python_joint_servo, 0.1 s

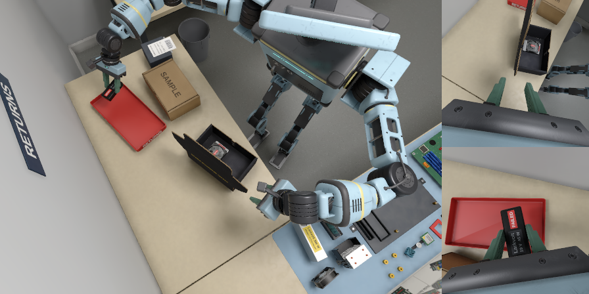R joints 126 73 -108 74 102 -56 -13, 586 -569 933, 45 10 -89, 19 -98 -1, 43. L joints 120 42 -77 81 113 -85 -48, 579 181 1075, 1 -52 -85, -100 -1 -1, 40. Torso joints 412. Base. Camera 789 204 1958, -27 -23 -94, -65 76 0
right.servo_j([2.196, 1.270, -1.888, 1.290, 1.778, -0.971, -0.226])
right.gripper.move(0.043)
left.servo_j([2.088, 0.730, -1.335, 1.406, 1.981, -1.483, -0.839])
left.gripper.move(0.040)
torso.move(0.412)
base.move(0.000, 0.000, 0.000)

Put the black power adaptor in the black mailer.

right.servo_j([2.205, 1.288, -1.890, 1.358, 1.737, -0.966, -0.160])
right.gripper.move(0.035)
left.servo_j([2.088, 0.731, -1.335, 1.407, 1.981, -1.483, -0.839])
